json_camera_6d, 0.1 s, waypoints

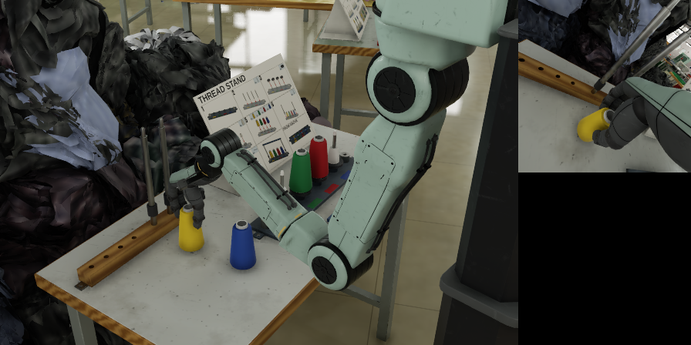R -169 105 1481, 2 86 51, -63 -39 67, 43, tips 19 24 149, 30 87 150, 8 86 150, -13 48 80. Camera 1695, -1 -86 -51
{"arm": {"position": [-0.169, 0.105, 1.481], "rotation": [-0.774, 0.334, -0.538, -0.633, -0.387, 0.670], "gripper": 0.043, "thumb": [0.019, 0.024, 0.149], "index": [0.030, 0.087, 0.150], "middle": [0.008, 0.086, 0.150], "ring": [-0.013, 0.048, 0.080]}}

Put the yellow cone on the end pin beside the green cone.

{"arm": {"position": [-0.168, 0.104, 1.480], "rotation": [-0.782, 0.327, -0.531, -0.623, -0.392, 0.677], "gripper": 0.027, "thumb": [0.020, 0.032, 0.147], "index": [0.030, 0.084, 0.149], "middle": [0.008, 0.081, 0.149], "ring": [-0.013, 0.048, 0.078]}}
